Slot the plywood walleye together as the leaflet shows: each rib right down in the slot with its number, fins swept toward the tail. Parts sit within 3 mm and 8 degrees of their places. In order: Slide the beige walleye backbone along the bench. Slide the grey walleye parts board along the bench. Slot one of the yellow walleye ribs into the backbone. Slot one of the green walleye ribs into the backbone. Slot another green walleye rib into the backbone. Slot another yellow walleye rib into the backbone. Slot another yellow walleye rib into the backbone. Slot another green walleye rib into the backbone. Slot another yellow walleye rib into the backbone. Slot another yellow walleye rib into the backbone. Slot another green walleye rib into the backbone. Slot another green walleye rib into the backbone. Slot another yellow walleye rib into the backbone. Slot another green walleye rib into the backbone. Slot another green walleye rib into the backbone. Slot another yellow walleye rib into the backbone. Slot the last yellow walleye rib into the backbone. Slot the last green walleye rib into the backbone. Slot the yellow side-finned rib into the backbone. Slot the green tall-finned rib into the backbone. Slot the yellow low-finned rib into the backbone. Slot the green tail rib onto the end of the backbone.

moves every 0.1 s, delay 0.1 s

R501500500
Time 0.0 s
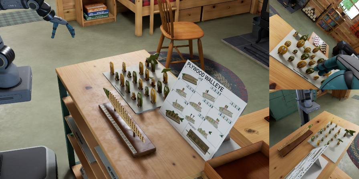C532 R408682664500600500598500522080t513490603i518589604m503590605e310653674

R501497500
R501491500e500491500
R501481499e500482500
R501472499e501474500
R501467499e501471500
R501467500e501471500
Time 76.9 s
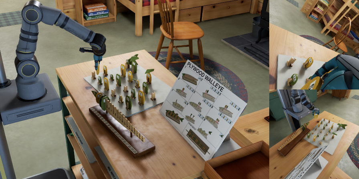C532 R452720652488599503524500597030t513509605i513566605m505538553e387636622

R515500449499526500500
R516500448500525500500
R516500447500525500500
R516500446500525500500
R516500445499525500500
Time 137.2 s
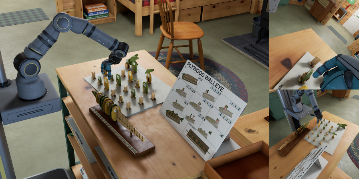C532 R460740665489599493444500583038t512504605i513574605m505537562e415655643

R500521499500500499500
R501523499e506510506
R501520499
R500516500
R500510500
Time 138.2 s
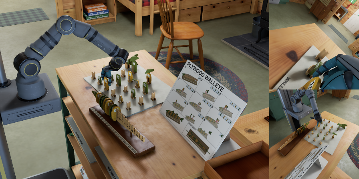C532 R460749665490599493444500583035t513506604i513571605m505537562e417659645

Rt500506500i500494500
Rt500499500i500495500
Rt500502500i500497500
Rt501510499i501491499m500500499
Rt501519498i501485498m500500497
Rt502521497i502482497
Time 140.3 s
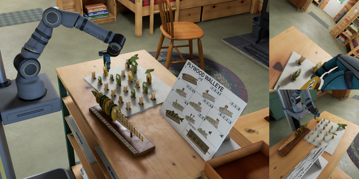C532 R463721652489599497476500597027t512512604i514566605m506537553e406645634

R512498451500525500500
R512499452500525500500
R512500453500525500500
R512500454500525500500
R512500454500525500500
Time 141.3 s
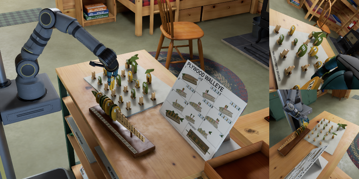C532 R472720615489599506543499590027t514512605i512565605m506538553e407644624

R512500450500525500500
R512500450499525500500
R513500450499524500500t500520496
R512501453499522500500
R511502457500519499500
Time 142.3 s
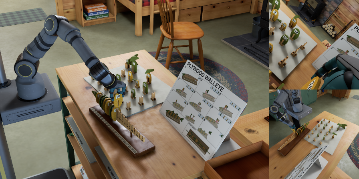C532 R480722584494599511582499557027t513512605i512566605m506538553e414649615

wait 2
R500501500
R500503500
R500505500
R500506501
R500507501e505504502
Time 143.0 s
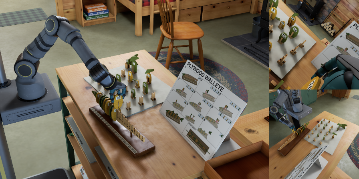C532 R480723583494599510582499557027t513512605i512566605m506538553e415650615

R500507501
R500507500
R500507500
R500507500
R501507500t500520496
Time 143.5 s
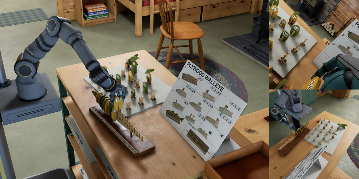C532 R480726584494599510582499557027t513512605i512566605m506538553e416651616

R501507500
R501507500
R500506500
R500506501
R500506501
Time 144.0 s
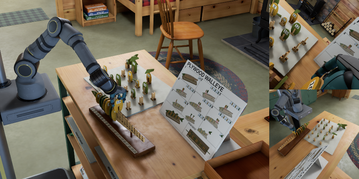C532 R480729584494599510582499557027t512512605i512566605m506538553e417652616

R500507501
R500507500
R500507500
R500507500
R500507500
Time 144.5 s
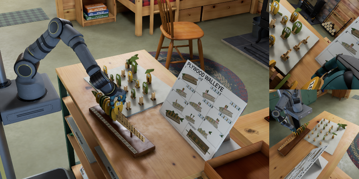C532 R480732584494599511582499557027t512512605i512566605m506538553e418653615

R500507500
R501507500
R501507500
R501506500
R500505500
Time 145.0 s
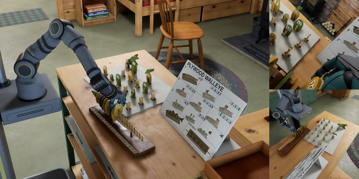C532 R480735584494599510582499557027t512512605i512566605m506538553e419654615

R500505500
R500505500
R501506500
R501506501
R501506501
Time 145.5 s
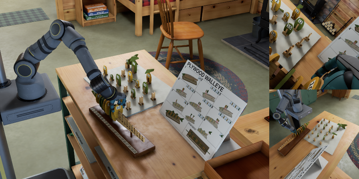C532 R480737584494599511582499557027t512512605i512566605m506538553e420655615

R500506501
R500507500
R500507500
R501507500
R501507500
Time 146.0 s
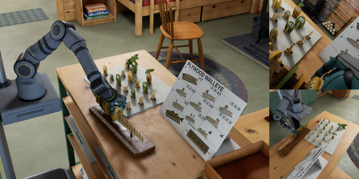C532 R480740584494599510582499557027t512512604i512565605m506538553e421655614

R501507500
R501507501
R500507501
R500507501
R500507500
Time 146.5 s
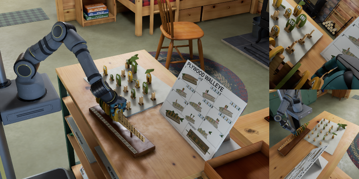C532 R480743584494599510582499557027t512511604i512565605m506538553e421657614

R501506500
hold
hold
R500500500
hold
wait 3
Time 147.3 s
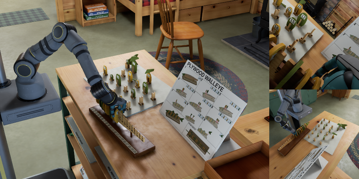C532 R480744584494599510582499557031t512509604i512567605m506538553e422657614

hold
Rt501513498i501488498
Rt500502500i500498500
Rt500499500i500501500
Rt500498500i500501500
Rt500498500i500502500
Rt500498500i500502500
Rt500494500i500507500m500499503
Rm500499506
Rt501496500m500498506
Rt501499500m500499506
Rm500500504
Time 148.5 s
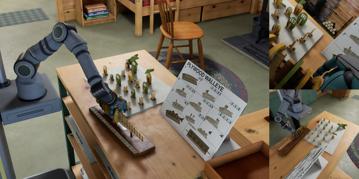C532 R480744584494599510582499557039t512504605i512574605m506536558e422657614

Rm500501503
Rm500500502
R501500501m500500502
hold
Rm499501502
R501499500
R500489500
R500476501500499500500t500501500i500499500
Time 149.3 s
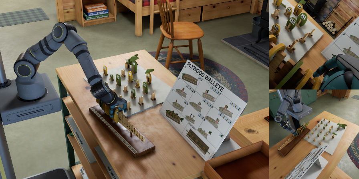C532 R480742584494599510582499557039t513504605i512574605m505537563e422657614

R500463510500495500500t500503500i500496500m501500500
R499457522500489500500t500510500i501490500m501500497
R499464538500483500500t500501500i500499500m500500499
R498477551500478500500i500503500
R498490558500475501500
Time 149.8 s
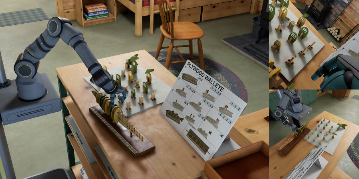C532 R480730593493599509573499569033t513508605i513571606m505537562e415650617

R498497560500473501500e496497519
R498500558500473501500e499500518
R498501557500473500500e501502518
R498502556500473500500
R498502554500473500500
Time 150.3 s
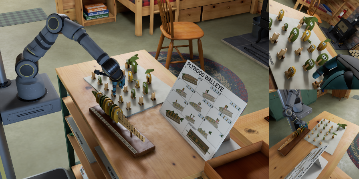C532 R479729616490599505543500590037t513506605i512573605m505537562e414650624

R498502554500474500500
R498502553500474500500
R498502553500474501500
R498501553501473501500
R498501553500473501500
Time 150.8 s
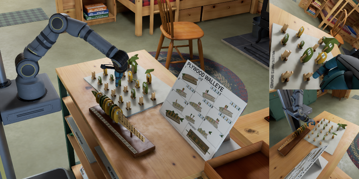C532 R478730639488599500505500600037t513506605i512573605m505537562e416652630

R498501554501473500500
R497502555500474500500
R497502556500474500500e508517522
R497504557500474500500e509521524
R497505557500474500500
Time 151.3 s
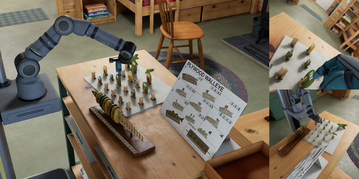C532 R477731661488599496469500595037t513506605i512573605m505537562e419658638

R497511553501476500500
R498518545501479500500
R499523533501483500500
R499525520500487500500
R499519510500492500500
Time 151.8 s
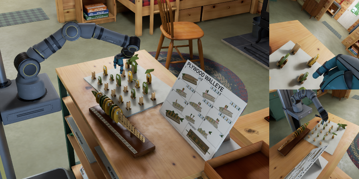C532 R476737675489599493447500584037t513506605i512573605m505537562e424669645

hold
R500504501
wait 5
R500499499
hold
hold
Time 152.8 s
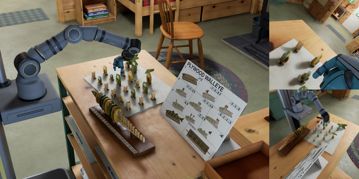C532 R476740676490599493444500583037t513506605i512573605m505537562e425671645

R500507498
R500515498
R500522498500500499500
R500523499
R500520499
R500515500
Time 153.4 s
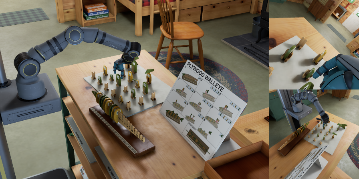C532 R476747676490599493444500583037t513506605i512573605m505537562e426674646

R500509500
hold
hold
Rt500503500i500498500
R500500499t500508500i500492500
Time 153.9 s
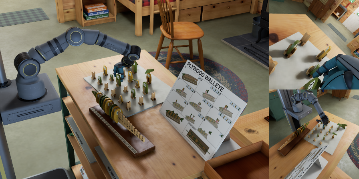C532 R476750676490599493444501583036t513506605i512573605m505537562e427675646

Rt500501500i500499500
Rt500506500i500495500m500500499
Rt500501500i500498500m501500500
Rt500504500i500496500
Rt500499500i500495500m500500501
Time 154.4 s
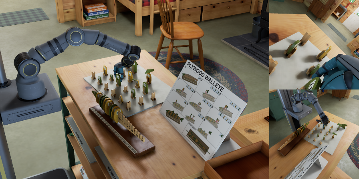C532 R476750676491599493444501583028t513511605i512567606m506537562e427675646

Rt500502500i500497500
Rt500510499i501490499m500500499
Rt501518497i502484497m500500497
Rt501520496i502482496
Rt501521496i502480496m500500497
Rm500500497
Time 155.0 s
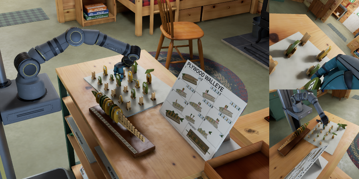C532 R476750676491599493444501583025t513513604i513565605m505537560e427675646

hold
Rt502521496m500500497
hold
hold
R500487500m500500498
R500473500
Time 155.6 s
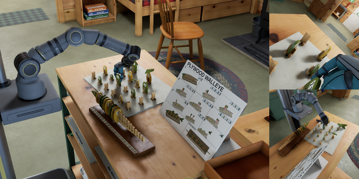C532 R476750676491599493444501583025t513513605i512565605m505537556e426674646

R501455499501503500500
R501443496501507500500m500501498e487472495
R501439486501514500500e483465491
R501441475500519501500e480463487
R503453461500523501500e481465482
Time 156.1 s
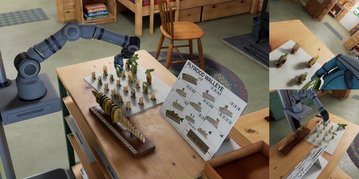C532 R476732674490599494451500587026t513513605i512565605m505538553e421663643

R504467451500525501500
R504482445500525500500
R504491443500525500500
R504497443500525500500
R504499444500525501500
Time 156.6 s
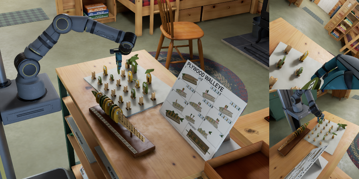C532 R478721653489599499486500599026t513513605i512565605m505538553e415653635

R504500444500525501500
R504500445500525500500
R504499446500525500500
R504500446499525500500e495494487
R504499446499526500500e497496488
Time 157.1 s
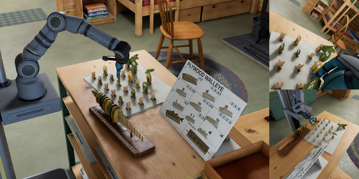C532 R479721631489599503520499598026t513513605i512565605m505538553e413649627

R503500445499526500500
R504499445500525500500
R504500444500525500500
R504500444500525500500
R504500442500525500500
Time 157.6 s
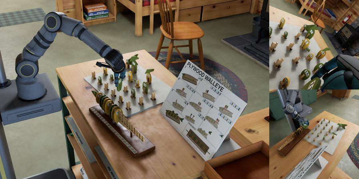C532 R481721612490599506549500587026t513513605i512565605m505538553e413648622

R504500441500525500500
R504500441500524500500
R504502445500522500500e509508486
R503503451499519500500
R503506461499515500500
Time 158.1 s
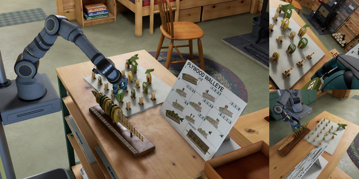C532 R482721589492599510575499566026t513513605i512565605m505538553e415650616

R502508470499511500500
R501507482500507500500
R501504491
hold
hold
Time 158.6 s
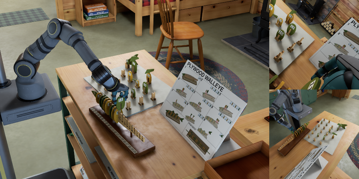C532 R483723580493599510583500556026t513513605i512565605m505538553e417652613

hold
hold
hold
hold
R500500501
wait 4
R500502500
R500504500
R500507500
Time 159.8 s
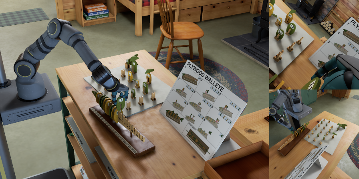C532 R483724580493599510583500556026t513513605i512565605m505538553e417652613

R500507500
R500507500
R500507500
R500507500
R500507500
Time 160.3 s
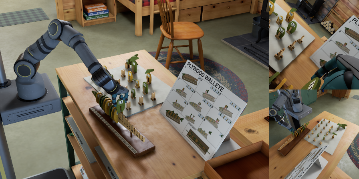C532 R483727580493599510583500556026t513513605i512565605m505538553e418653613

R500507500
R500507500
R500507500
R500507500
R500508500
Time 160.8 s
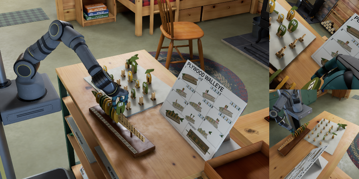C532 R483730580493599510583500556026t513513605i512565605m505538553e419654612

R500508500
R500508500
R500507500
R501507500
R501507501
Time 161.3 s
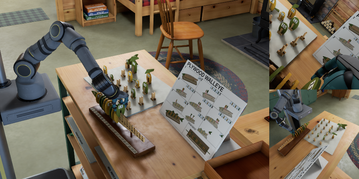C532 R483733580493599510583500556026t513513605i512565605m505538553e420655612

R501507501
R500507500
R500506500
R500505500
R500505500
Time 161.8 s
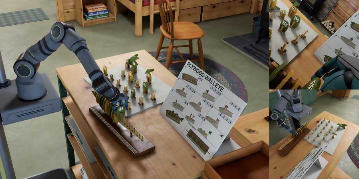C532 R483735580493599510583500556026t513513605i512565605m505538553e421656612

R500505500
R500506500
R501506501
R501507501
R500507501
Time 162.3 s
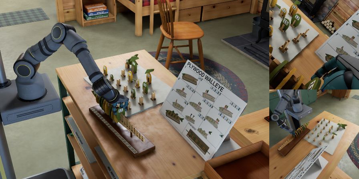C532 R483738580493599510583500556026t513513605i512565605m505538553e421657611

R500507500
R500508500
R501508500
R501508500
R500507500t501520496
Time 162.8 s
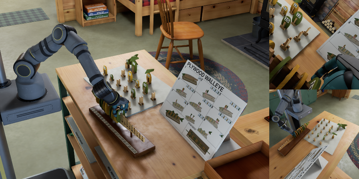C532 R483741580493599510583500556026t513513605i512565605m505538553e422658611

R500507500
R500508500
R500507500e505505502
R500505501e504504502
hold
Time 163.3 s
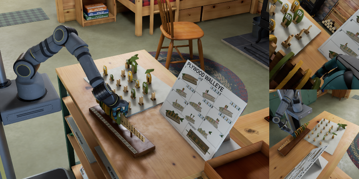C532 R483744580493599510583500556026t513513605i512565605m505538553e424660611

hold
R500500500
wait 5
Rt500514498i502486498
Rt500504500i501496500
Rt500499500i500501500
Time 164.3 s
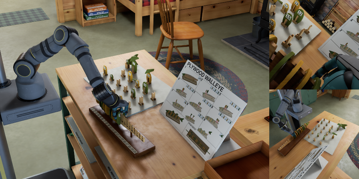C532 R483744580493599510583500556027t512512605i513566606m505538553e424660611

Rt500499500
Rt500498500i499502500
Rt500498500i500502500
Rt500494500i500506500m500499502
Rt500494500i500506500m500499505
Rt500496500m500498506
Rm500499506
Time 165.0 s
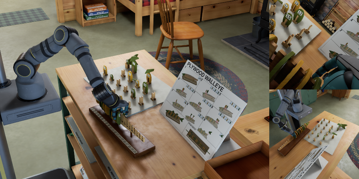C532 R483744580493599510583500556036t512506605i512573606m505537556e424660611

Rm500500505
hold
hold
R501486500m500500501
R501472502t500501500m500500501
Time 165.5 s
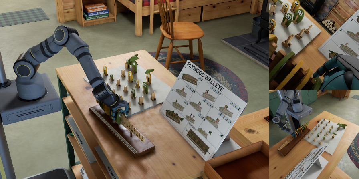C532 R483744580493599510583500556037t512505605i512574606m505537562e423659611

R504460510500505500500t501502500i501499500
R508458521500511500500t500508500i501493500m500500499
R513467534500519500500t500499500i500502500m500500501
R517479544500523500500t500507500i500494500m500500499
R519491549500526500500t500497500i500502500m500500501
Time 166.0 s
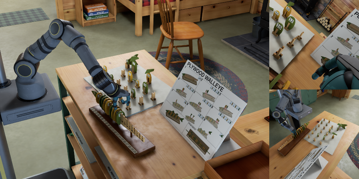C532 R485730586495599511589500545033t513509605i513572606m505537562e416650619

R520497550500526500500
R519500548500527500500
R518501547500527500500e485494532
R518501546500527500500e487498533
R518501546500526500500e490502536
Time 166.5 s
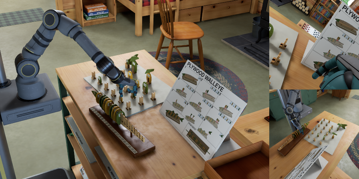C532 R493729605498599512599500511035t513507605i513572606m505537563e409646631

R518502544500526500500e492508539
R517502544500527500500e494514546
R517502544500527500500e496523553
R518501545500527499500e496532559
R519501545500527499500
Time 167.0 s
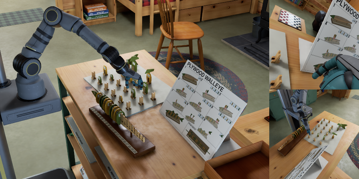C532 R500730623502599512597501475035t513507605i513572606m505537563e406652649

R519501545500527499500
R519501546500527499500
R519501547500527499500
R519504548500527499500
R518509548500526500500
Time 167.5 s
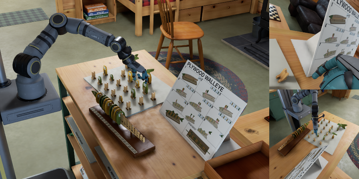C532 R507730641507599510581501442035t513507605i513572606m505537563e407673668

R516517542500524500500
R513523534500521500500
R509526522500517499500
R505524513500513499500
R502517505
